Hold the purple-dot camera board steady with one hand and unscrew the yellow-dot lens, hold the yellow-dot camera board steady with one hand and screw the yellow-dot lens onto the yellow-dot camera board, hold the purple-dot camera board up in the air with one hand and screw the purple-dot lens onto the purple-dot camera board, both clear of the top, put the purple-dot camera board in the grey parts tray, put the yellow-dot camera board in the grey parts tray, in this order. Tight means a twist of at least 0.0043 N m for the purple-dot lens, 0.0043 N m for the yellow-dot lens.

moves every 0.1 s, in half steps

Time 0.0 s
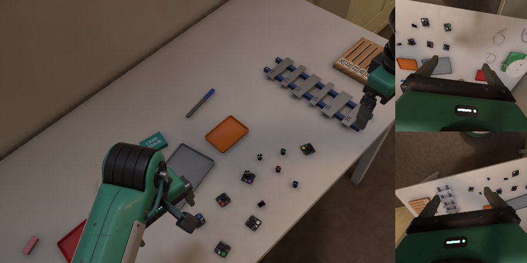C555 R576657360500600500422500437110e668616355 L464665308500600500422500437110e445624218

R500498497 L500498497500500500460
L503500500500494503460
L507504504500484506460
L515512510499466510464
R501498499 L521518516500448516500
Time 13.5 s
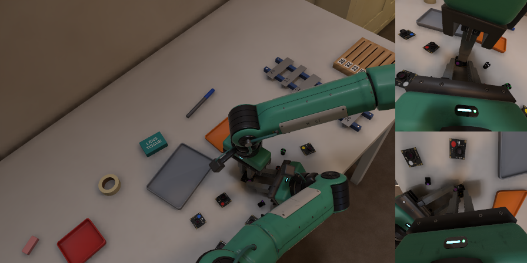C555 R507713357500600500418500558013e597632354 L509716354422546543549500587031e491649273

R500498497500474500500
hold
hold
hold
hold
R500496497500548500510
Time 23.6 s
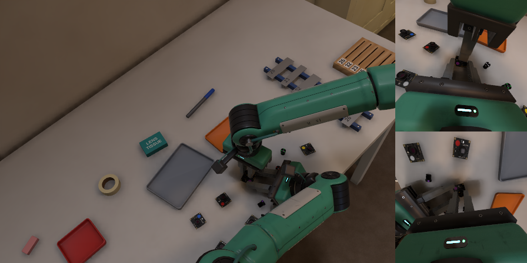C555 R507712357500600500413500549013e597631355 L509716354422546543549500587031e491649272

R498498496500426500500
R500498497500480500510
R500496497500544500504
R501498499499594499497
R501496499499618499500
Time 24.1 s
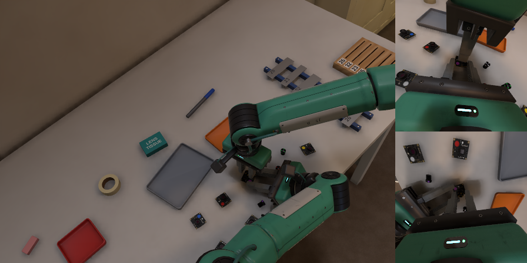C555 R507712357500600499427500568020e597632355 L509716354422546543549500587031e491649273

R500496497499622499500e488488495
R500496497499622499497
R500496497501624499500
R501498499500624497500
R500498497499624499500
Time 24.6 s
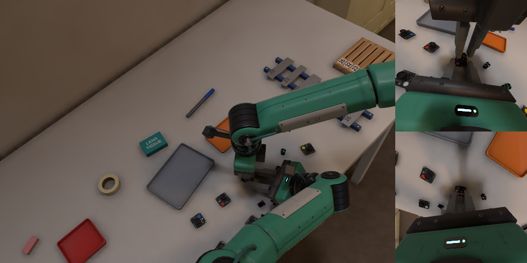C555 R507712357500600499529501596017e596629354 L509716354422546543549500587031e491649272

R501500499499624499500
R500498497500622497500
R500498497500622497500e488486492
R500498497501624499500
R501498499501622499500
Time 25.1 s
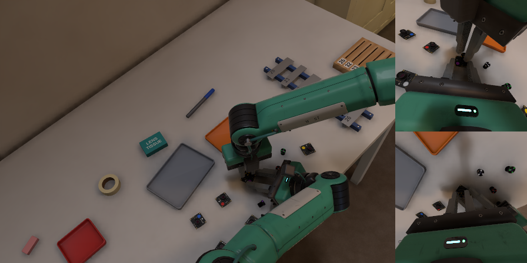C555 R507712357499600500599501516017e595625353 L509716354422546543549500587031e491649272

R501500499499622499500
R500498497499622499500e487486491
R500500497499614499500
R501498496499572499500
R501498499500520500497
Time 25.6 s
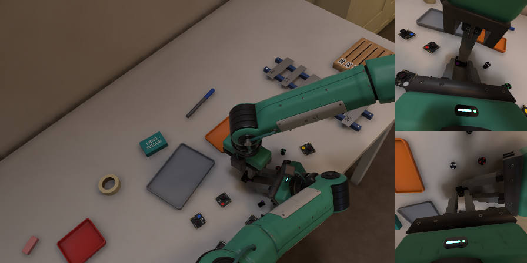C555 R507712357499600499576500435016e593621351 L509716354422546543549500587031e491649272

R501498499501456501496
R500498497501406501500
R500498497501382501500
R500498497501376501497
R500498497501376501496e500518503
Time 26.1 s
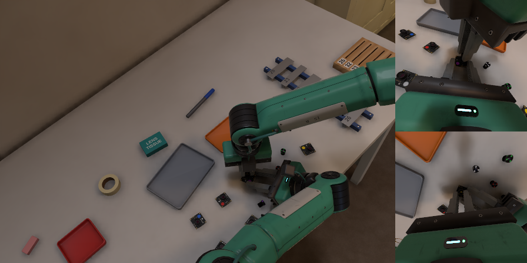C555 R507712357499600500600501507013e595625353 L509716354422546543549500587031e491649272

R500498497501378501509
R500498497501378501500
R500498497501376501500
R500498497500376503500
R500498497500378503500e500518503
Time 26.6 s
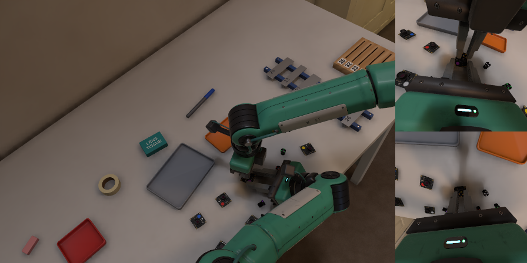C555 R507712357499600500527500596013e596629354 L509716354422546543549500587031e491649272

R500498497501378501500
R500498497501378501500
R500498497501376501500
R500498497500378503500e494512500
R500498497501378501500
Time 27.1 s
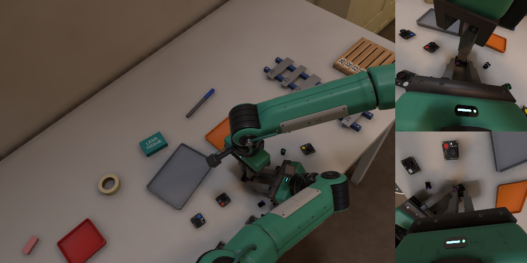C555 R507712357499600500426500567013e597631355 L509716354422546543549500587031e491649272

R500498497501384501500
R500498497500426500500
hold
R500498497500496500500
hold
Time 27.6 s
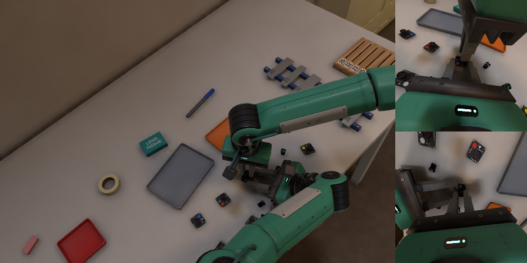C555 R507712357500600500404500529013e597633355 L509716354422546543549500587031e491649272

R500498497500508500510
R500496497500550500504
R500496497499594499500
R500496497499618499500
R501498499499622499500e493490496
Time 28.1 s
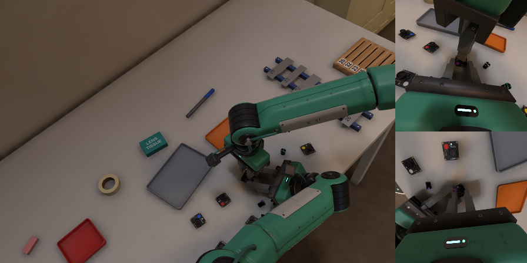C555 R507712357499600499444500583017e597632355 L509716354422546543549500587031e491649272

R501498499500624497500
R500498497500622497500
R500496497500622500500
R500498497500622500500
R501498499500622497500e490488494
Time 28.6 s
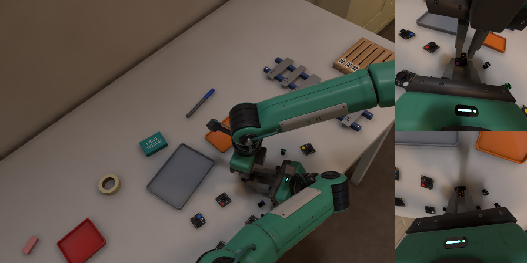C555 R507712357499600500549501587017e596628354 L509716354422546543549500587031e491649272

R500498497500622497500
R500498497499624499500
R501500499499622499500
R501500499499622499500e488486492
R500498497500622497500
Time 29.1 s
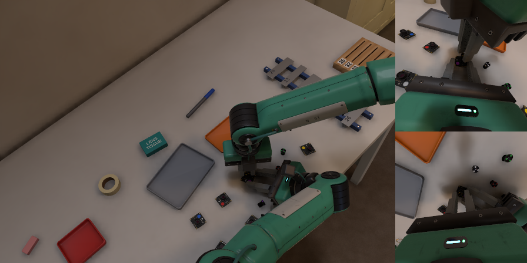C555 R507712357499600499600501506017e595624353 L509716354422546543549500587031e491649272

R500498497500622497500
R500498497500614497500
R501498499500574500500
R500498497500520500497
R501498496500456500496
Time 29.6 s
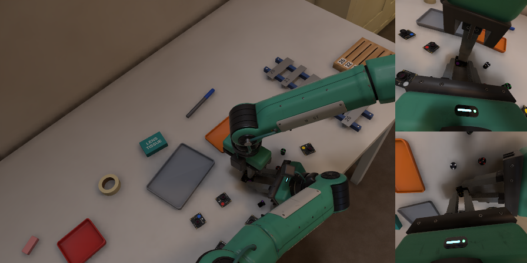C555 R507712357499600500579500439014e593621351 L509716354422546543549500587031e491649272

R500498497501406501500
R500498497501382501500
R501498499501376501500e502520504
R500498497501376501500
R500498497501378501497
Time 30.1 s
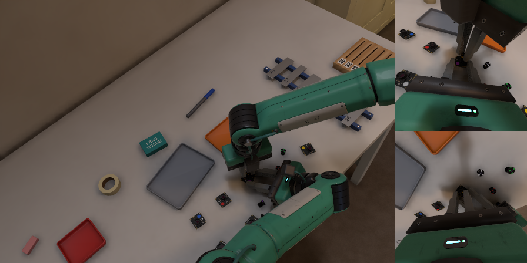C555 R507712357500600500592500539013e595625353 L509716354422546543549500587031e491649272

R500498497500376503496
R500498497500376503509
R500498497501378501500e499516501
R500498497501378501500
R500498497501378501500
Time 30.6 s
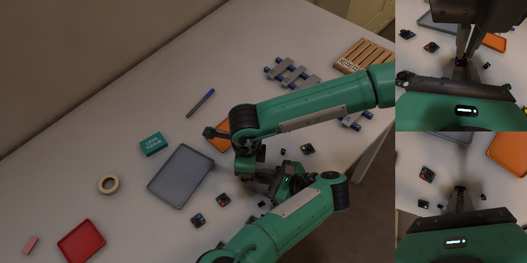C555 R507712357500600500505500600013e596629354 L509716354422546543549500587031e491649272

R500498497500378503500
R500498497500378503500e499516501
R500496497501378501500
R500496497501378501500
R500498497500386500500
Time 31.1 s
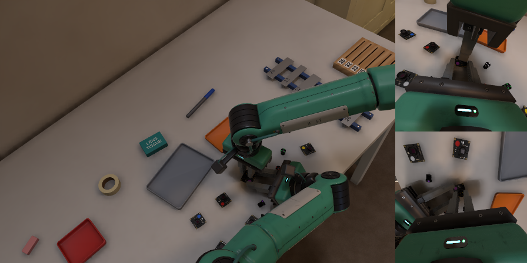C555 R507712357499600500413500549013e597632355 L509716354422546543549500587031e491649273

R500498497500426500500
R500498497500480500510
R500496497500544500504e497494497
R500496497500594500497
R500496497499618499500
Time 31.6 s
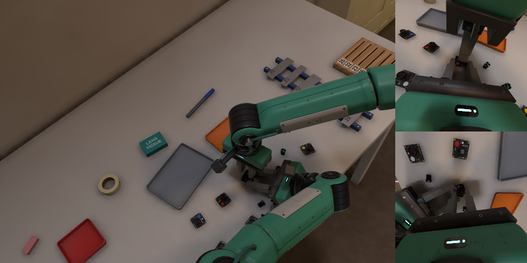C555 R507712357499600500426500568020e597632355 L509716354422546543549500587031e491649272

R500498497499624499500
R501498499499624499497e493490496
R500498497500624497500
R500496497500622497500
R500498497499622499500
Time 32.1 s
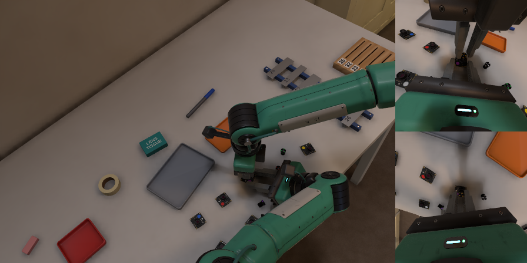C555 R507712357500600499517501598017e596629354 L509716354422546543549500587031e491649272

R501498499500624500500e491486495
R501498499500622497500
R500498497500622497500
R500498497499624499500
R501500496499622499500
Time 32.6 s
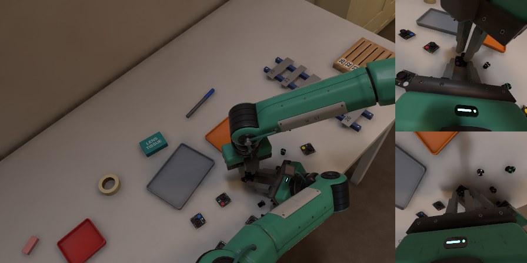C555 R507712357499600499599501517017e595625353 L509716354422546543549500587031e491649272

R501500499500622497500
R500498497500622497500
R500498497501614499500e485482490
R500498497500572500500
R501498499500522500497
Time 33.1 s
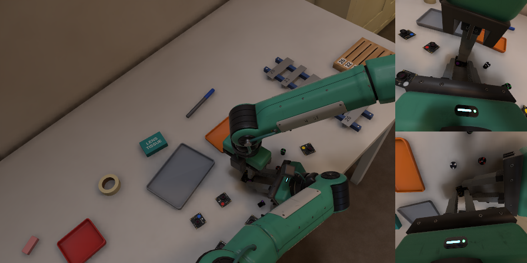C555 R507712357499600500576501435017e593621351 L509716354422546543549500587031e491649272

R501498499500456500496
R501498499500406500500
R500498497501382501500
R500498497501376501500
R500498497501376501500
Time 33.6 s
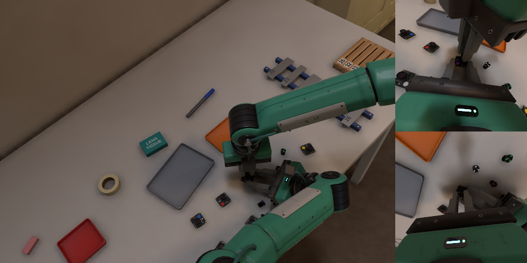C555 R507712357500600500598500519014e595625353 L509716354422546543549500587031e491649272

R500498497500378503500e502520504
R500498497500378503500
R500498497501376501500
R500498497501376501500
R499498499500378503500e499516501
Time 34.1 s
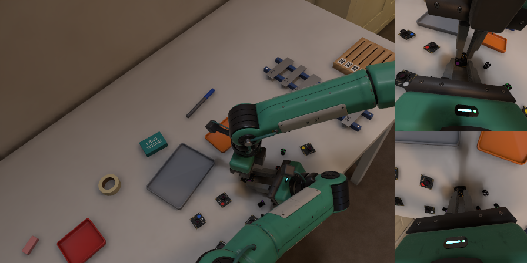C555 R507712357500600500527500596014e596629354 L509716354422546543548500587031e491649272

R500498497500378503500
R500498497500378503500
R500498497501378501500
R500498497501378501500
R500498497501378501500e496508499
